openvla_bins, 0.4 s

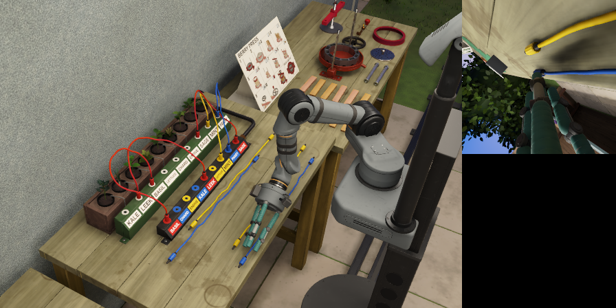R 64 290 1766, -43 87 -26, 21 37 90, 28. Base. Camera 1417, 3 -75 -66

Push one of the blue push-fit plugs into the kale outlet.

116 149 121 127 128 130 55 128 128 128
